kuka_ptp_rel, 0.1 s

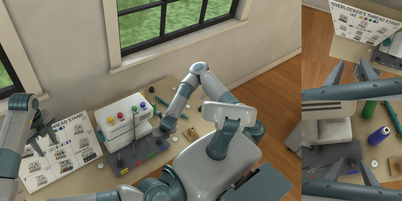R joints 89 19 -113 134 -121 87 -45, 445 -72 78, 30 -8 -95, -26 -97 0, 58. L joints 131 71 -106 105 -72 108 -120, 484 480 403, 0 0 -100, 41 -91 0, 58. Torso joints 670. Base. Camera -146 424 1204, 56 -40 -72, -56 -83 3

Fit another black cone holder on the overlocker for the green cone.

R: PTP_REL {A1 2.72, A2 1.31, A3 1.87, A4 0.08, A5 4.10, A6 -0.67, A7 -1.58}
L: PTP_REL {A1 0.08, A2 -0.09, A3 0.04, A4 -0.11, A5 0.08, A6 0.12, A7 0.00}
SET_torso({t1 -1.3})
